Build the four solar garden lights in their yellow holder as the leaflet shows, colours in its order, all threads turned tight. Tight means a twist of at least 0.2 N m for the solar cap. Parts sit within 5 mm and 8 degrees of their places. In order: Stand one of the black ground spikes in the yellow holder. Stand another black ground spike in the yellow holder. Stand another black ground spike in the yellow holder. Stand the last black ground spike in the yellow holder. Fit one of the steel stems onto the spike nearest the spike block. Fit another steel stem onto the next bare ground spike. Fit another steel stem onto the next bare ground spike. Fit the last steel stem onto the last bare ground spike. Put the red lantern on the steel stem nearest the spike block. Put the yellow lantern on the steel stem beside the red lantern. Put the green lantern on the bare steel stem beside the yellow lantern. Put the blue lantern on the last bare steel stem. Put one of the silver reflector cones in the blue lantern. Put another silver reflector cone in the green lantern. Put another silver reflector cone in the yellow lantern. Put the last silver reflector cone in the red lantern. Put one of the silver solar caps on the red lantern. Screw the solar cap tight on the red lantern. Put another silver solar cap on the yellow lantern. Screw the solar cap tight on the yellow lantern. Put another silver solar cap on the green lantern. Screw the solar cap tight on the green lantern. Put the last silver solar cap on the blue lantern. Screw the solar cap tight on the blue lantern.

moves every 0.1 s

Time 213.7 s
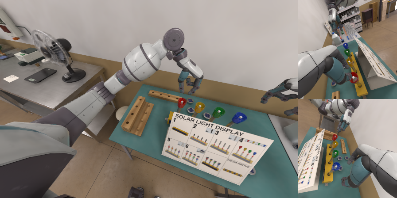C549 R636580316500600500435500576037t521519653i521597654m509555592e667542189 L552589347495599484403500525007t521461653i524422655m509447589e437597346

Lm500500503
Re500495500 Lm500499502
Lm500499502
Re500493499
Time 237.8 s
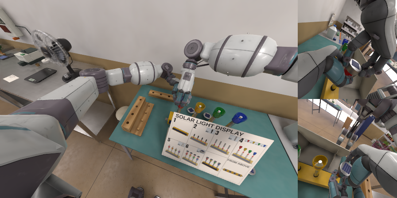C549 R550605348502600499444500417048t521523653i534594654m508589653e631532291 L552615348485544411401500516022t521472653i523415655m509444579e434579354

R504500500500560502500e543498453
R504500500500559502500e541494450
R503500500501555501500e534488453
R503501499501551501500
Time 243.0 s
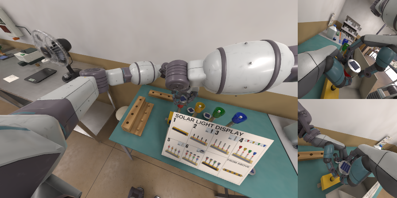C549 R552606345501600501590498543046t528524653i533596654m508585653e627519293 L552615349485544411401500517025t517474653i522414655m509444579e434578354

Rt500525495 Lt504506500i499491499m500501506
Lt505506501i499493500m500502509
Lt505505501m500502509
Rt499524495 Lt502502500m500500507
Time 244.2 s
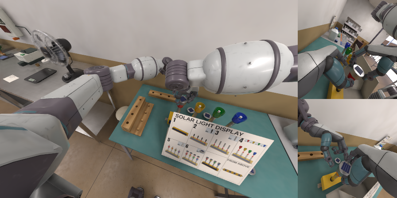C549 R552606345501600502590498543046t523524653i533595654m508586654e627520293 L554610358485544411401500516037t522481653i521403655m509445593e440576356

hold
hold
R500500501
R500500502t500518497i499488499m501495499
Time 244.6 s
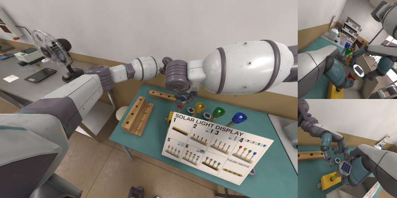C549 R552606345501600502590498543046t523524653i533595654m508586654e627520293 L554610358485544411401500516037t522481653i521403655m509445593e440576356

Rt500506499i500496500m500498500
Rt500499500i500501500m500501500
hold
Ri499501500
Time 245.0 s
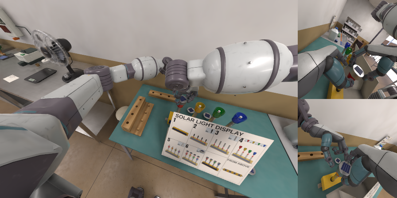C549 R552605346501600502590498543050t522522653i533597654m508588654e627520293 L554610358485544411401500516037t522481653i521403655m509445593e440576356

Rt500499500m500501500
Rt500497500i500503500m500503500
Rt500493500i500507500m500510500
Rt499490500i501510500m500514500
Ri501508500m501513500
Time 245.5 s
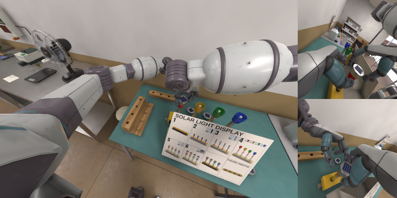C549 R552606346501600502590498543064t522516653i533604655m508597654e627520293 L554610358485544411401500516037t522481653i521403655m509445593e440576356

hold
Ri500502500
R500498500e499495500
R500489500e497481498
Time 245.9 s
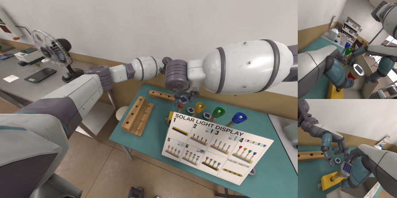C549 R552605346501600502590498543074t521511653i533607655m509604654e627519293 L554610358485544411401500516037t522481653i521403655m509445593e440576356

R500479500e495469496
R500473500i500499500e496470494
R500476499e500482494
R500484500i500498500e501490496
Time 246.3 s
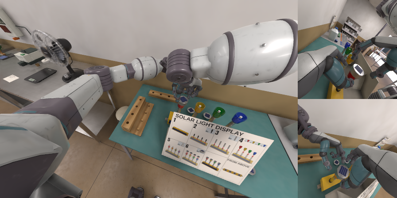C549 R552595346501600502590498543074t521511653i533607655m509604654e626508291 L554610358485544411401500516037t522481653i521403655m509445593e440576356

R500495501i500497500
hold
L500500501
R500499500
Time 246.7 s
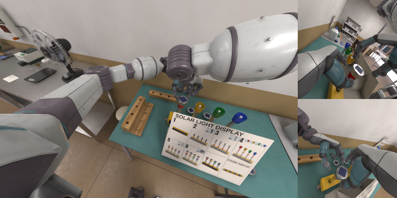C549 R551594346501600502590498543073t521511653i533604655m509604654e626507290 L554610358485544411401500516037t522481653i521403655m509445593e440576356

hold
hold
hold
L498506490t500499500i500501500e494500499
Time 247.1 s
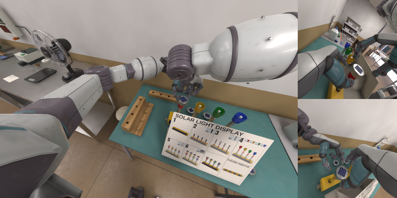C549 R552594346501600502590498543073t521511653i533604655m509604654e626507290 L554610358485544411401500516037t522481653i521403655m509445593e440576356

L496511480e487503497
L495512475e485507496
L496511477e487508496
L498506486
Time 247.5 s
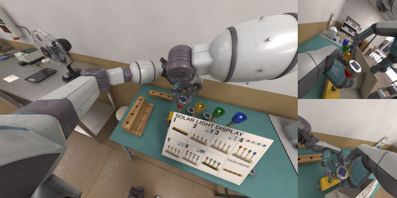C549 R552594346501600502590498543073t521511653i533604655m509604654e626507290 L553615349485544411401500516036t522481653i521404655m509445593e435578354

R500500500 L499502495
hold
Lt500499500i500502500
Lt500495500i501506500
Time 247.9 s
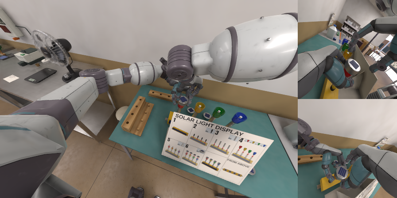C549 R552594346501600502590498543073t521511653i533604655m509604654e626507290 L552615348485544411401500516036t522481653i521404655m509445593e434579354

Lt500492500i501509500
Lt500489500i501511500
Lt500489500i501511500
Lt499498500i500505500
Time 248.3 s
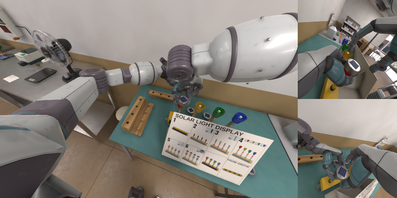C549 R552594346501600502590498543073t521511653i533604655m509604654e626507291 L552615348485544411401500516023t522472654i522413655m509445593e434579354

Lt500494498i501510497m500500498
Lt501484496i503519495m500501496
Lt502474493i504524492
Lm500500496
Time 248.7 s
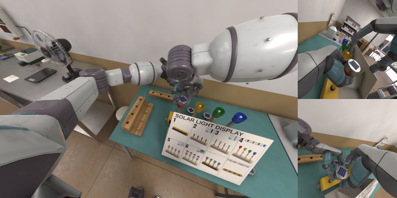C549 R552594346501600502590498543073t521511653i533604655m509604654e626507290 L552615348485544411401500516022t521473653i523416655m509446590e434579354

Lt503473493i504525493m500500496
Lm500500496
Lm500500496
R500501500
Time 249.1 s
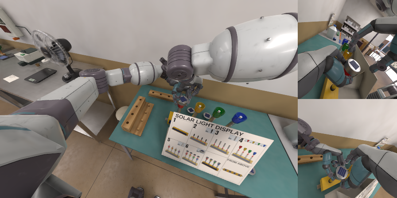C549 R552594346501600502590498543073t521511653i533604655m509604654e626507290 L552615348485544411401500516021t521472653i523415655m509446585e434579354

R500507501 Lm500500496
R500514503t500502500i500499500m500499500
R500517503 Lm500500496
R501517502t501511500i500495500m500495500
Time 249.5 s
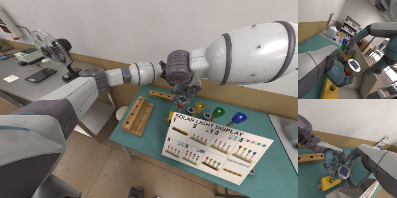C549 R551599347501600501590498543071t521512653i533604655m509604654e625510292 L552615348485544411401500516021t521472653i523415655m509446581e434579354

R501517501t500502500i500497500m500498500
R500516500t500508500i500496500m500496500 Lm500498499
R500510499t499497500i500501500m500500501
Ri500501500
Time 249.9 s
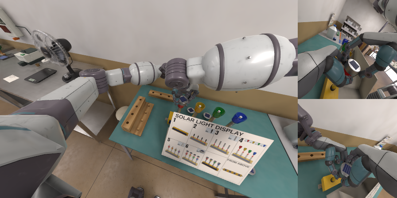C549 R552605347501600501590498543061t522519653i533600655m509600654e625514293 L552615348485544411401500516022t521472653i523415655m509444579e434579354

Rm500501500
Rt500502500i500498500m500498500
Rt500506500i500495500m500494500
Rt500510500i500491500m500491500
